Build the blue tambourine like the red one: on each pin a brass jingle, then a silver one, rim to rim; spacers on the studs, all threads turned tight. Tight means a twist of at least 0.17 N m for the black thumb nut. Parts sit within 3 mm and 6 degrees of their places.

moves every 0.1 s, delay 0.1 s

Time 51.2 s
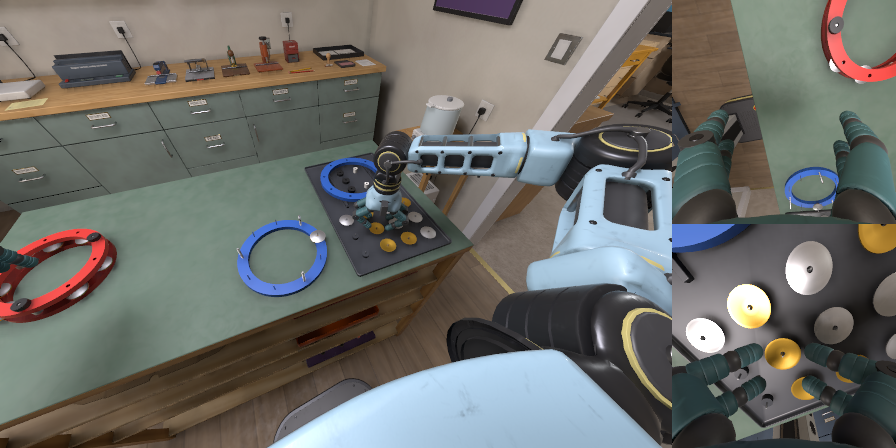C549 R529618352500600500599500484035t519474610i519526610m481526610r481474610e593546314 L380575282500600500477500597112t519566631i519434631m481434631r481566631e376538207 E474549

R500517499
R500517499
R500512499
hold
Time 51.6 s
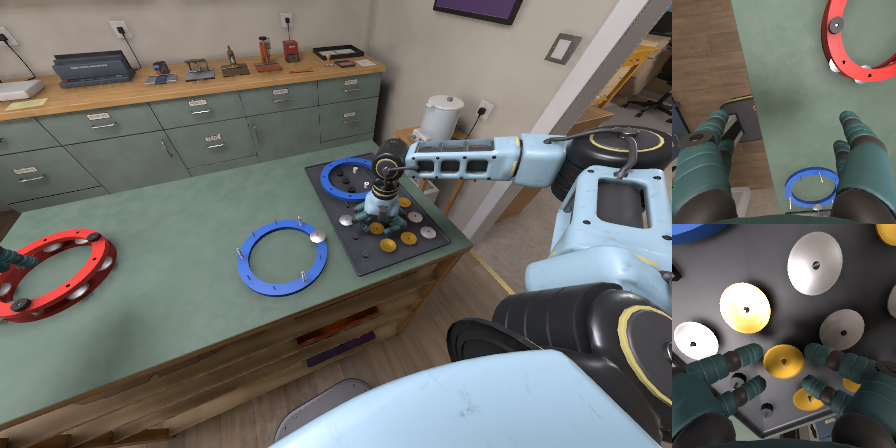C549 R528623352500600500599500484035t519474610i519526610m481526610r481474610e592547315 L380575282500600500477500597112t519566631i519434631m481434631r481566631e377538207 E474549

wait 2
R501500499
hold
Rt500504499i500496499m500497499r500504499
hold
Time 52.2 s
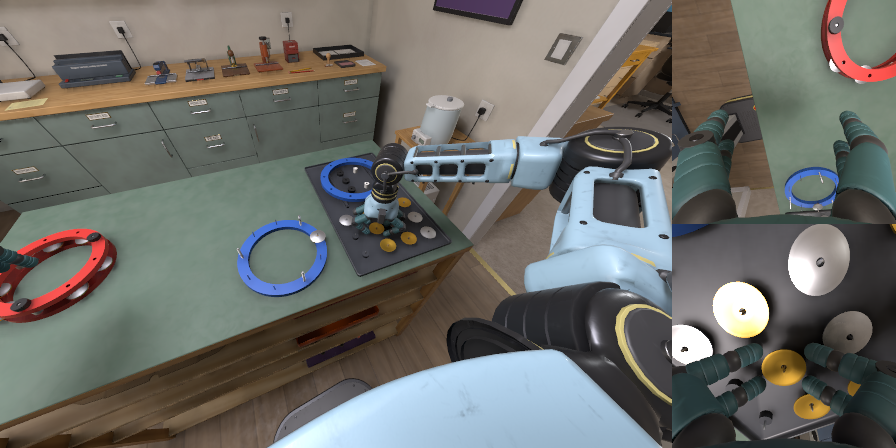C549 R528624352500600500599500484035t519474610i519526610m481525610r481474610e592547315 L380575282500600500477500597112t519566631i519434631m481434631r481566631e377538207 E474549

Rm500497499
Rt500506499i500495499m500494499r500505499
Ri500495500r500505500
Rt500505500i500495500m500495500r500505500
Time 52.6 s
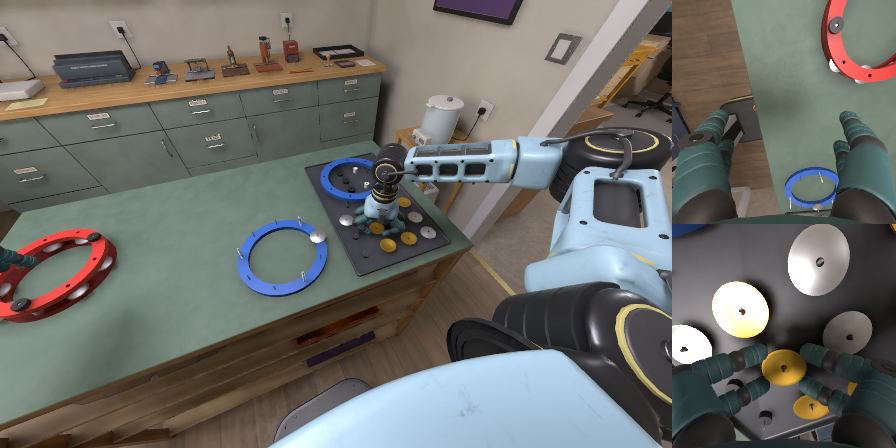C549 R528624352500600500599500484024t519480609i519521609m481521609r481479609e592547315 L380575282500600500477500597112t519566631i519434631m481434631r481566631e377538207 E474549

Rt500501500i500495500m500499500r500505500
Rt500501499i500499499m500498499r500501499
Rt500502498i500497497m500495497r500503497
Rt500503498i500496497r500504497
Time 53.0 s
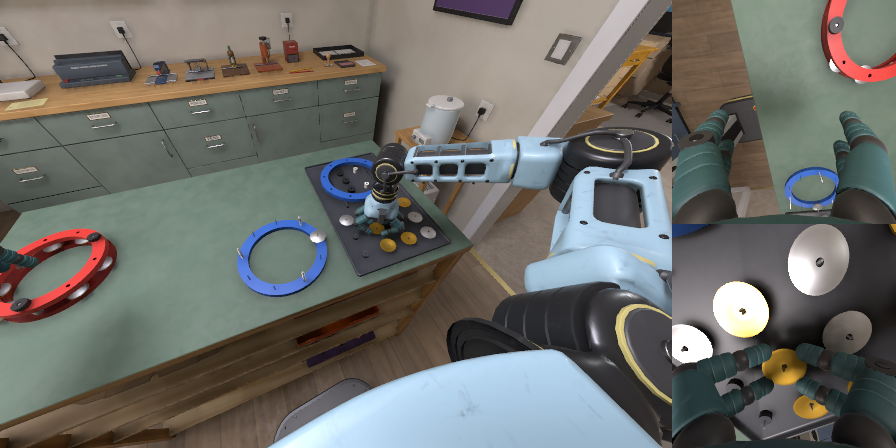C549 R528624352500600500599500484019t519482609i519518609m481519609r481482609e592547315 L380575282500600500477500597112t519566631i519434631m481434631r481566631e377538207 E474549

hold
R500497500i500498499m500498498r500502499
R500495500t500502500i500498500m500498500r500502500
R500491500t500502500i500497500m500497500r500502500
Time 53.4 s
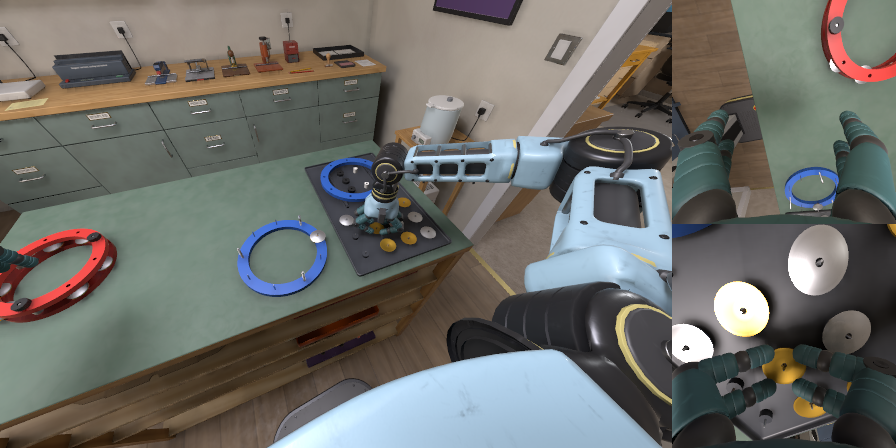C549 R528624352500600500599500484014t519485607i519515607m481515607r481485607e592547315 L380575282500600500477500597112t519566631i519434631m481434631r481566631e377538207 E474549

R501486499r500503499
R501480499t500502499i500497499m500497499
R499475497t500503499i500497498m500497498r500504498
R486470490
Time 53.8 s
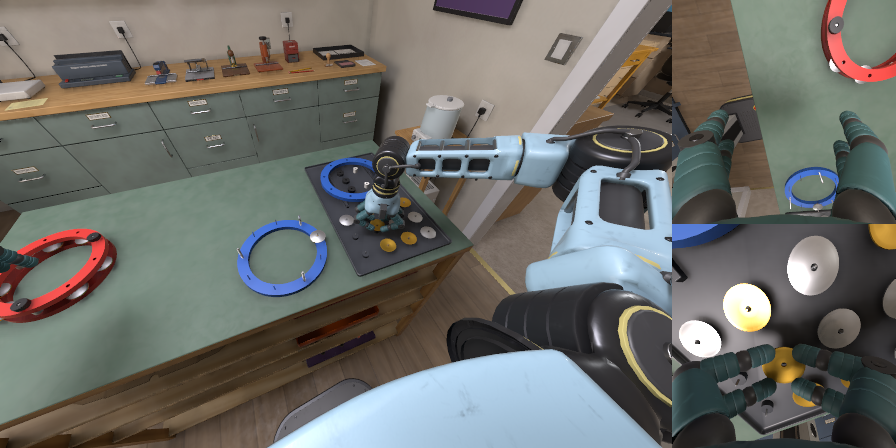C549 R528619352500600500599500484013t519485608i519515608m481515608r481485608e593547315 L380575282500600500477500597112t519566631i519434631m481434631r481566631e377538207 E474549

R470469480e485484509
R455476470e473482516
R445485463e464481520
R440493459e457483522
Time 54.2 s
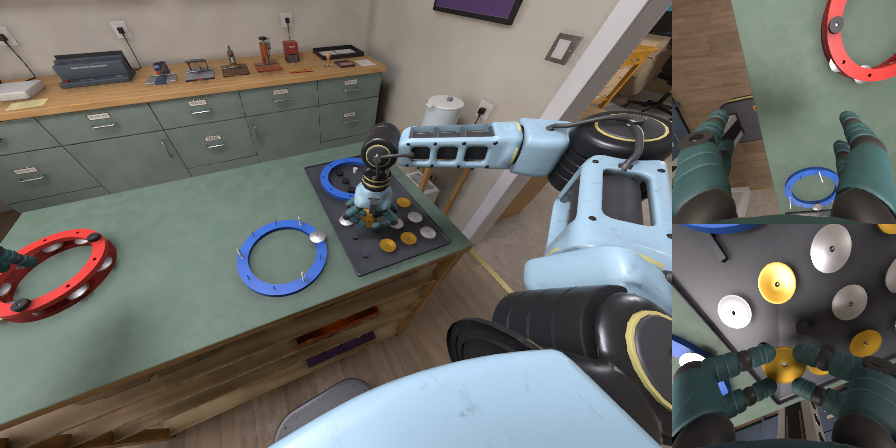C549 R517610345500600500599500484013t519485608i519515608m481515608r481485608e587542318 L380575282500600500477500597112t519566631i519434631m481434631r481566631e376538207 E474549

R439498458
R439504458
R442510459
R455516468
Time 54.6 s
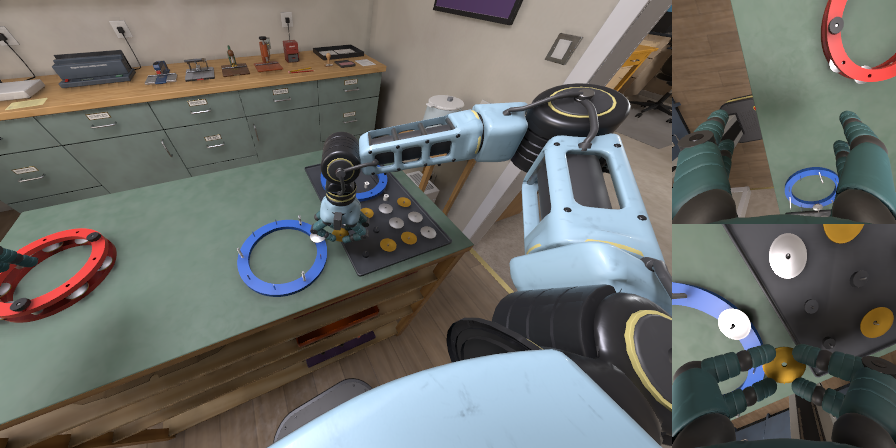C549 R498611332501600500599499484013t519486608i519515608m481515608r481485608e571538325 L380575282500600500477500597112t519566631i519434631m481434631r481566631e377538207 E474549

R471519479
R486515489
hold
hold
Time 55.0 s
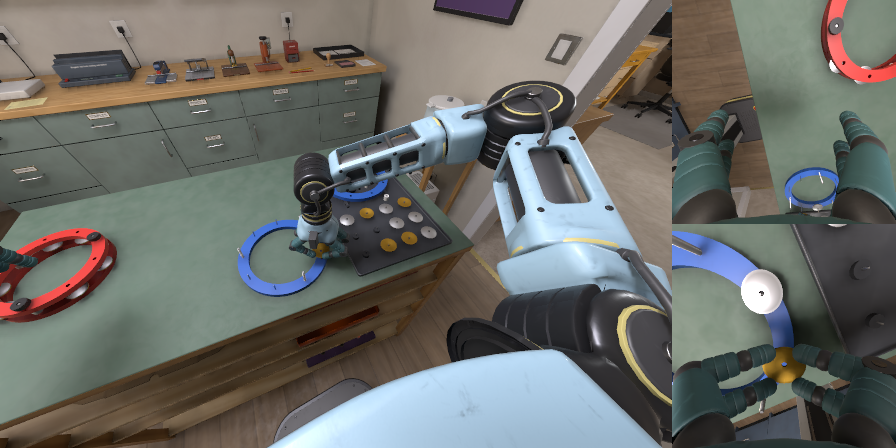C549 R490615327501600500599499484013t519486608i519515608m481515608r481485608e564539327 L380575281500600500477500597112t519566631i519434631m481434631r481566631e377538207 E474549

hold
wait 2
R501501501
R501503501
R501505501
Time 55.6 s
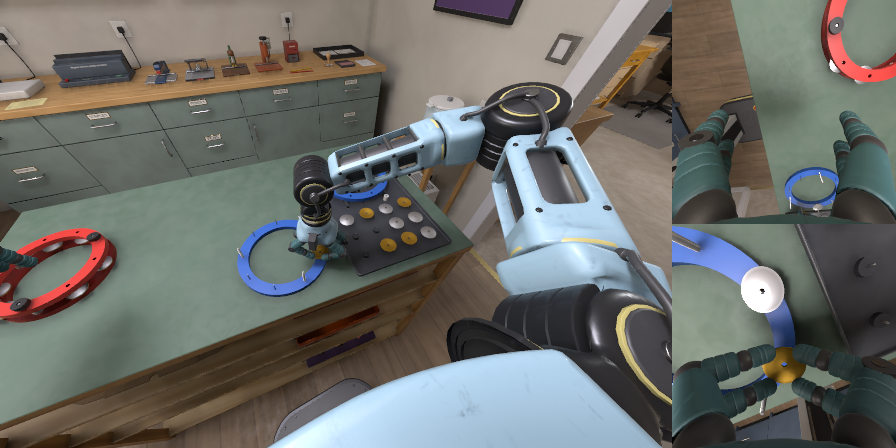C549 R490616327500600500599500484013t519486608i519515608m481515608r481485608e564539328 L380575282500600500477500597112t519566631i519434631m481434631r481566631e377538207 E474549

R501506500
R501507500
R501507500
R501508499
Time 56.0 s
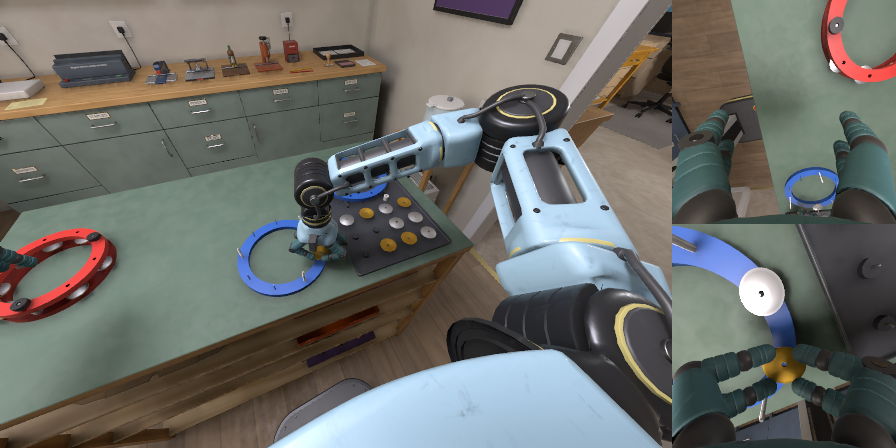C549 R490618328500600500599500484013t519486608i519515608m481515608r481485608e563540328 L380575282500600500477500597112t519566631i519434631m481434631r481566631e377538207 E474549

R501508499
R501508499
R501507500
R501507500
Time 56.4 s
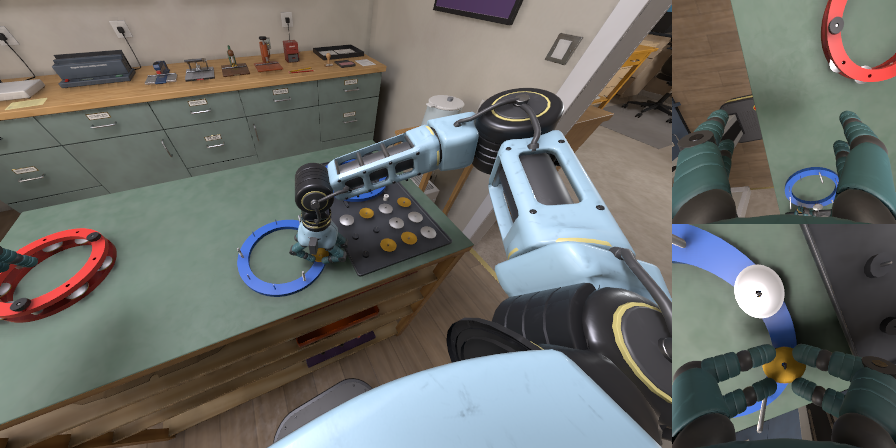C549 R490621328500600500599500484013t519486608i519515608m481515608r481485608e563541328 L380575282500600500477500597112t519566631i519434631m481434631r481566631e377538207 E474549

R501507499
R501507499
hold
hold
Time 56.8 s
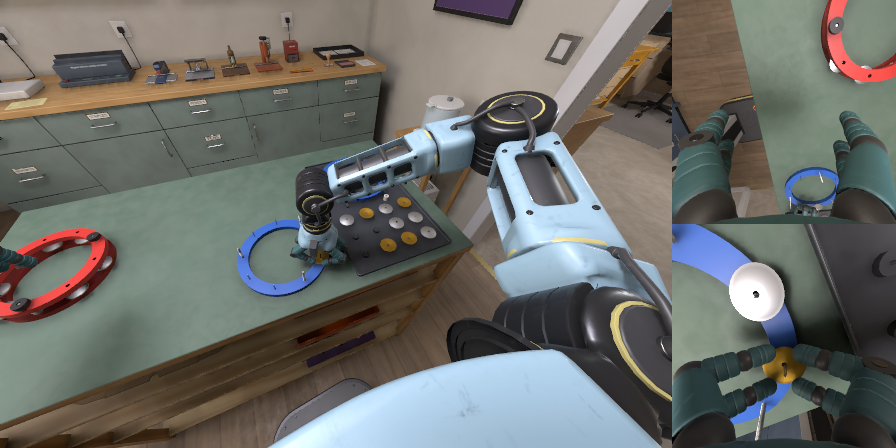C549 R490623328500600500599500484013t519486608i519515608m481515608r481485608e562542328 L380575282500600500477500597112t519566631i519434631m481434631r481566631e377538207 E474549

hold
hold
Rm500496499r500503499
R501498499t500498500i500501500m500501500r500499500
R501497499t500492502i500507502m500507502r500493502
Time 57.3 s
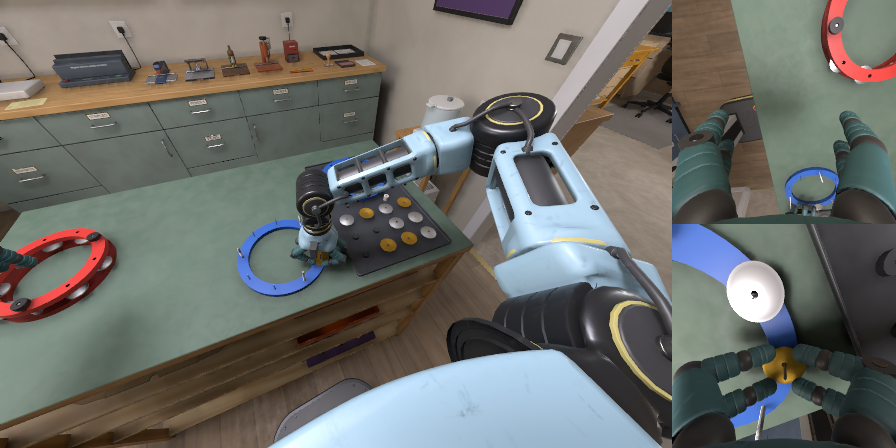C549 R490623328500600500599500484013t519485608i519515608m481515608r481485608e562542328 L380575281500600500477500597112t519566631i519434631m481434631r481566631e377538207 E474549

R501494499t500489502i500510502m500511502r500489502e499493499
R501489500t500490502i500510502r500490502e501493499
R501483500e502491498
R501476499t500498500
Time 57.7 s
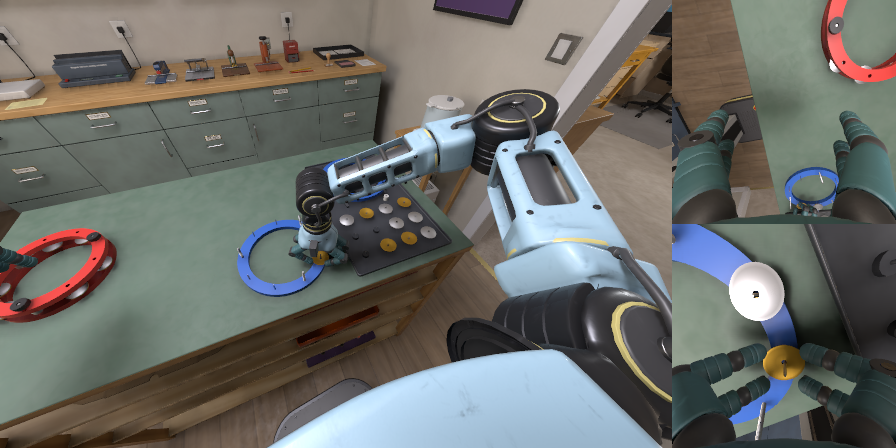C549 R490622328500600500599500484030t519476610i519523610m481523610r481477610e562541328 L380575281500600500477500597112t519566631i519434631m481434631r481566631e377538207 E474549

R503471502500501500500i500501500
R511471518500508500500
R521475538500517500500
R530483555500524500500
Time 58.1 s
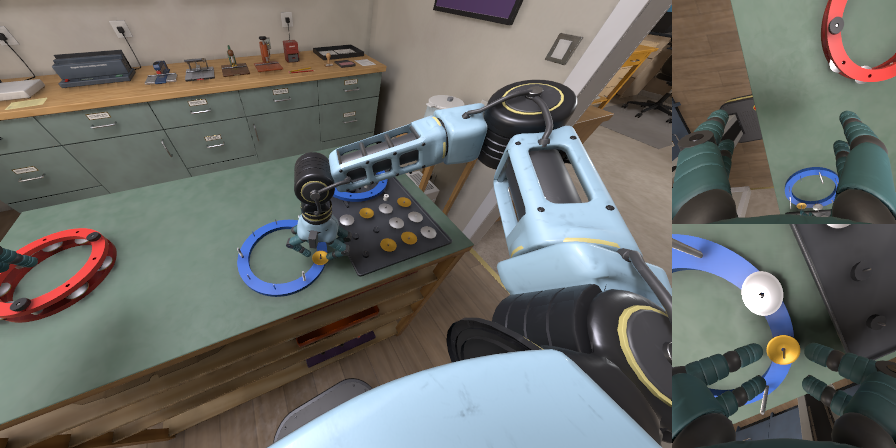C549 R492613330500600500598500480035t519474610i519526610m481526610r481474610e567538327 L380575282500600500477500597112t519566631i519434631m481434631r481566631e377538207 E474549

R536491564500527500500
R538502567500528500500
R536511564501527500500e511508498
R528520550501523500500
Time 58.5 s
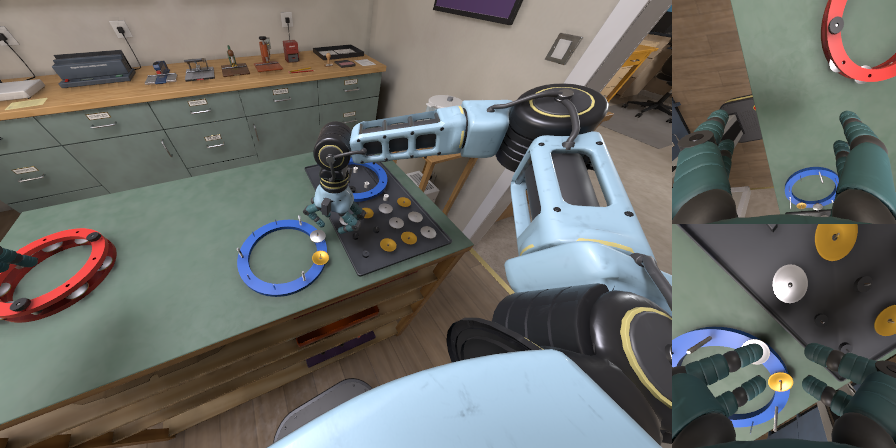C549 R502610349499600499589500454035t519474610i519526610m481526610r481474610e573540325 L380575282500600500477500597112t519566631i519434631m481434631r481566631e377538207 E474549

R519525532501518499500
R510520516501511499500
R505513506501506499500
hold
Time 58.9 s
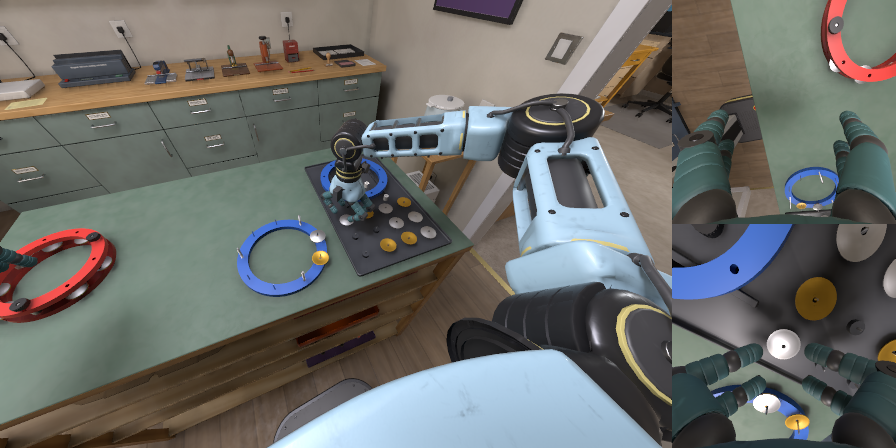C549 R508617360500600499579500438035t519474610i519526610m481526610r481474610e573542325 L380575281500600500477500597112t519566631i519434631m481434631r481566631e377538207 E474549

hold
hold
hold
R501508499
R501516499
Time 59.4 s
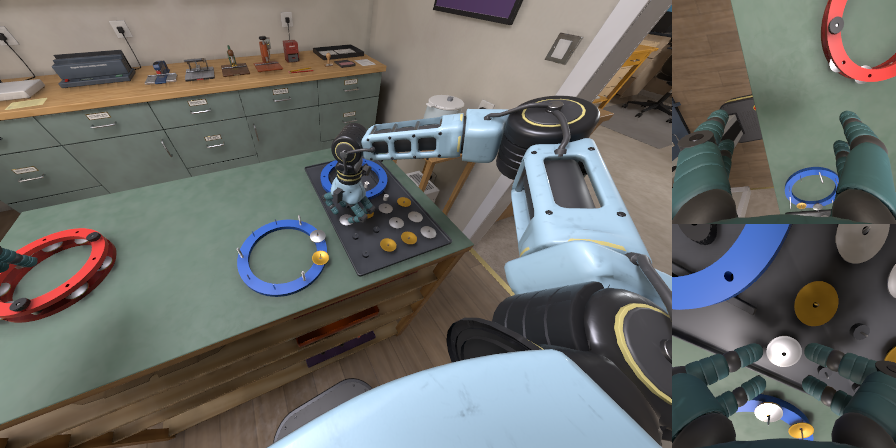C549 R508618360500600500578500437035t519474610i519526610m481526610r481474610e573542325 L380575281500600500477500597112t519566631i519434631m481434631r481566631e377538207 E474549

R501521500
R501521500
R501514500
R501508499
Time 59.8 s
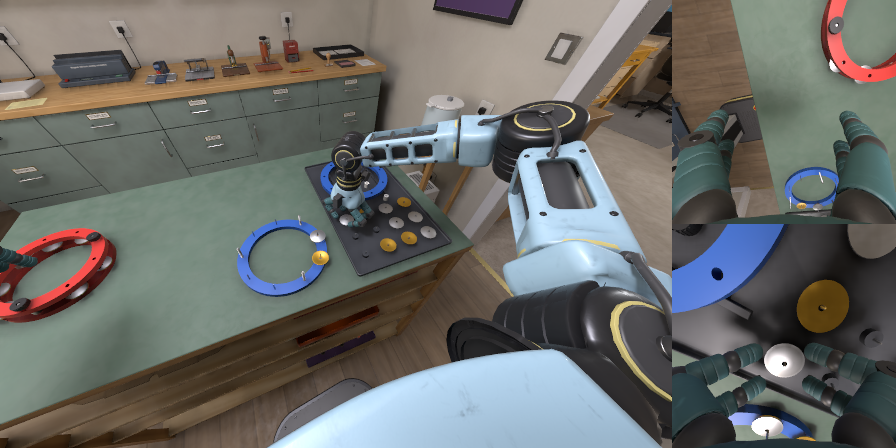C549 R508623360500600500578500437035t519474610i519526610m481526610r481474610e572544326 L380575281500600500477500597112t519566631i519434631m481434631r481566631e377538207 E474549

hold
hold
hold
Rt500504499i500496499m500496499r500504499
